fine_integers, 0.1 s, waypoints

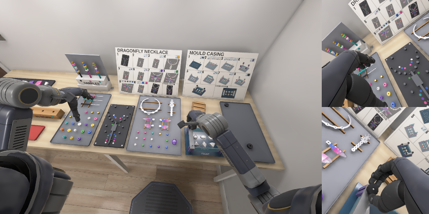R 441 -121 83, 0 1 -100, 99 13 0, 17, tips 11 31 124, 25 61 125, 7 63 126, -10 43 56, -22 42 51. L 403 369 230, 0 0 -100, -100 0 0, 96, tips 15 12 123, 21 -106 124, 4 -106 125, -13 -107 122, -28 -104 102. Base. Camera 106 8 664, 60 5 -79, 9 -100 0
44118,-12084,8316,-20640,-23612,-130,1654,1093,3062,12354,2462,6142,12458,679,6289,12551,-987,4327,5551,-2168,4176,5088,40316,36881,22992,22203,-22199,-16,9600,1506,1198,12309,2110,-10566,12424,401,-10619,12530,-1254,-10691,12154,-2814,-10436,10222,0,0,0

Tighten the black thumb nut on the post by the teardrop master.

44118,-12084,8316,-23507,-20779,-115,71,2018,6302,10921,2147,4820,11951,536,4576,11720,-1020,4274,5566,-2097,4090,5162,40377,36849,23012,22204,-22206,-12,9600,1505,1198,12309,2110,-10566,12424,401,-10619,12530,-1254,-10691,12154,-2814,-10436,10222,10,23,3
